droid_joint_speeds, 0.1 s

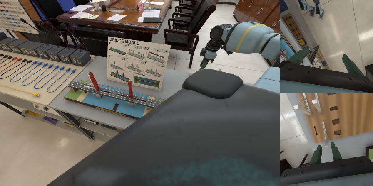R joints 89 93 -83 74 94 -79 -52, 327 -714 956, 0 0 -100, -54 84 0, 30. L joints 127 65 -81 121 -68 109 -119, 358 304 1181, 0 0 -100, 0 100 0, 110. Torso joints 478. Base. Head -38 51. Camera 123 -47 1393, 50 -39 -78, -61 -79 0

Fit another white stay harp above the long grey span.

[-0.17, -0.08, -0.11, -0.10, 0.10, 0.23, -0.01, 0.73, 0.00, 0.00, 0.00, 0.00, 0.00, 0.00, 0.00, 0.00, 0.000, 0.000, 0.000, 0.00, 0.00, 0.00]
